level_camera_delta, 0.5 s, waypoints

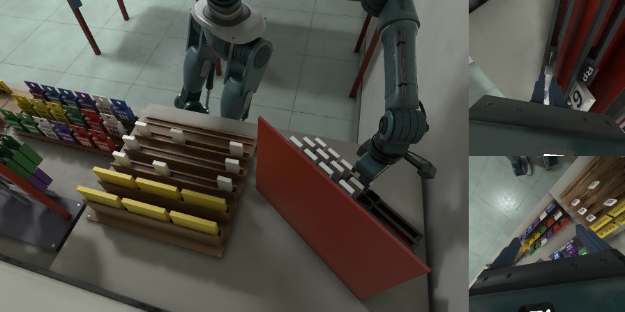R -389 320 655, 0 100 0, 65 0 -76, 110. L 290 638 339, 1 100 1, -80 1 -60, 10. Base. Camera 695, -4 84 55, 100 4 0

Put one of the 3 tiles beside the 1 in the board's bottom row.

R500500500 L500504500500501500515 B500500500
